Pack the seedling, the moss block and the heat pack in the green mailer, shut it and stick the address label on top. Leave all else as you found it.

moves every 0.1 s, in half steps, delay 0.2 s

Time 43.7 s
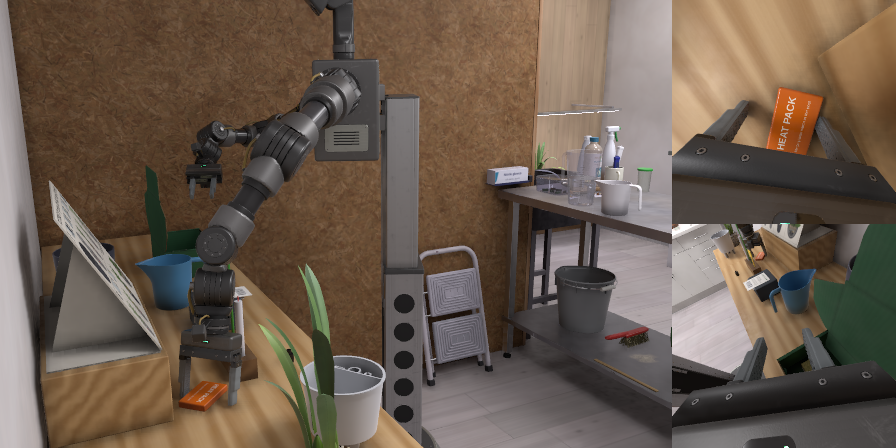C514 R396594747505553415400500495050e436559851 L438653539492597477405500533094e474539584

L500498500500500500460
L500498500500500500473
hold
hold
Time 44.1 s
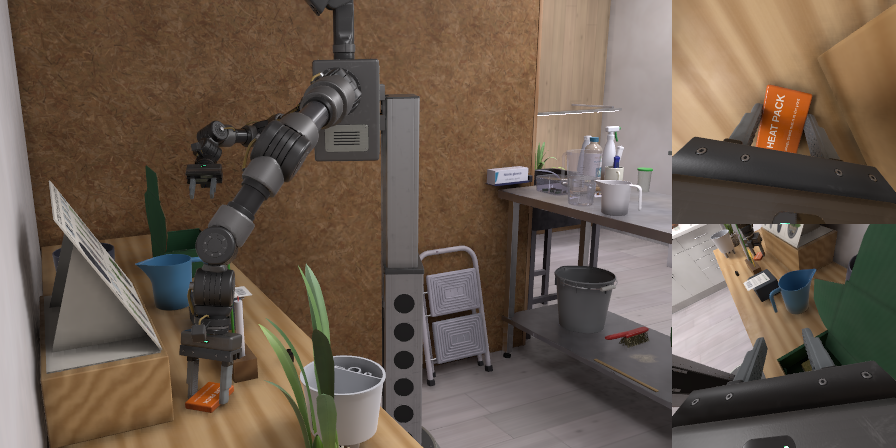C514 R397594747505553415400500495050e436559851 L438653539492597477405500533058e474539584

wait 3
L511480494
L523460485
L536448479
L546446477
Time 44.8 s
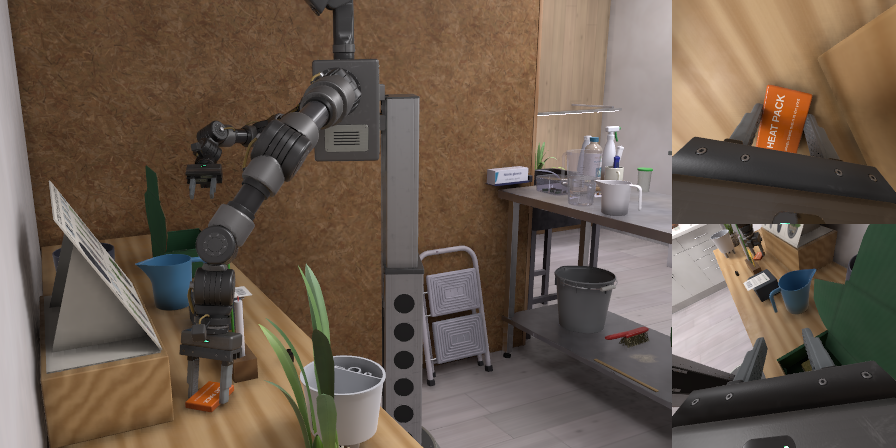C514 R396594747505553415400500495050e436559851 L439651537492597477405500533057e477536582

L564440478502502500500
L579440484502504500500
L589446502500512500500
L594454521500522500500
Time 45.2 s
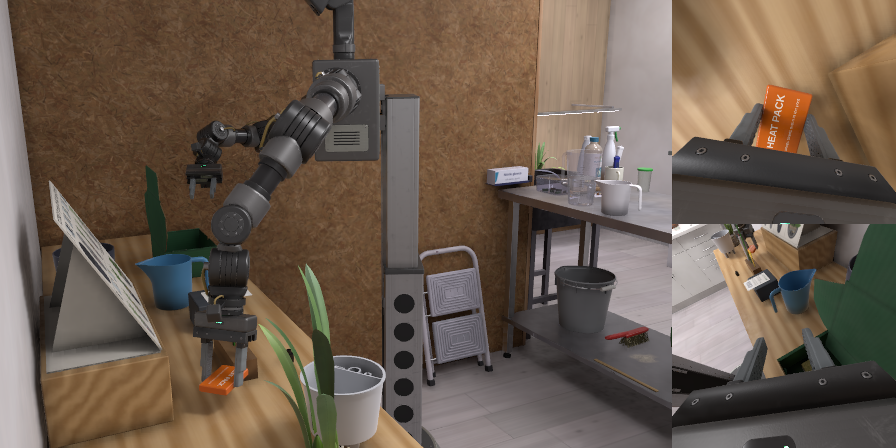C514 R396594747505553415400500494050e436559851 L451639533492597477406500533057e491524578

L594464543500530500500
L588472558502534500500
L580478573502536498500e577444510
L566480583502538500500e569452513
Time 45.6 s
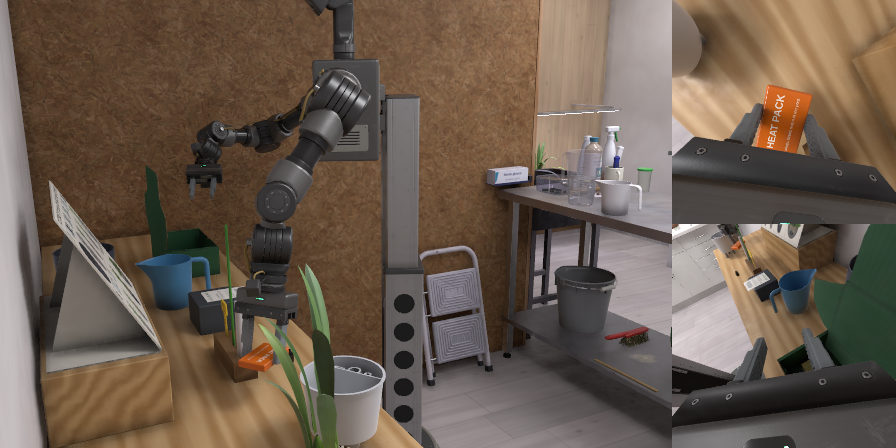C514 R397594747505553415400500494050e436559851 L470630539488597478413500549057e510511577

L548484595500538500500e553462512
L532486604500538500500e541466512
L513490609502536500500e527478510
L498492613502536500500
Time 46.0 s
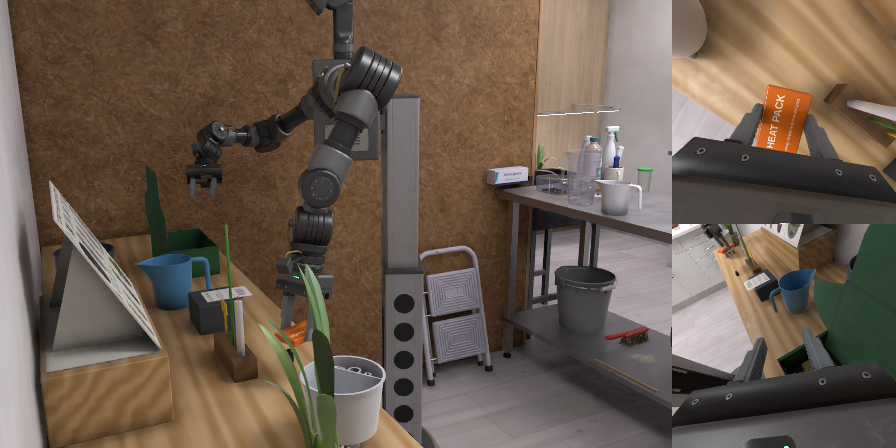C514 R397594747505553415400500494050e436559850 L483626557483597482430501571057e523502580

L483492611502536500500
L473492609502536500500
L463492606500536500500
L456488602500538500500
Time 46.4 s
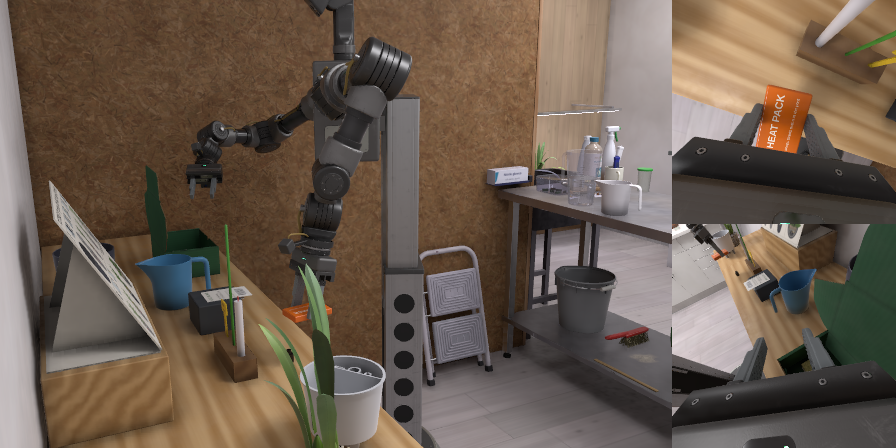C514 R397594747505553415400500495050e436559851 L482624581479597488452500588057e523500580

L444486597500538500500
L435484593502536500500
L429484588502536498500
L424484581500536498500
